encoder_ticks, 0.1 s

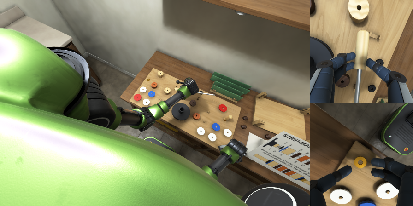R joints 25 -17 105 -20 -52 -148, 368 -391 29, 0 0 -100, -64 77 0, 36, tips 0 -27 129, 12 27 131, -12 26 131. L joints -25 14 82 -36 -61 -137, 608 66 107, 12 14 -98, 97 20 15, 20, tips 0 17 144, 12 -20 146, -12 -20 146. Torso joints 739. Base. Camera 85 29 912, 35 20 -91, 50 -87 0
2337,1854,3245,1821,1452,361,36,0,-27,129,12,27,131,-12,26,131,1763,2212,2976,1635,1349,484,20,0,17,144,12,-20,146,-12,-20,146,739,0,0,2048

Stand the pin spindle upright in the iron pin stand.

2337,1854,3245,1821,1452,361,36,0,-28,130,12,26,131,-12,26,131,1760,2137,3096,1638,1354,602,6,0,-10,130,12,3,136,-12,3,136,739,0,0,2048
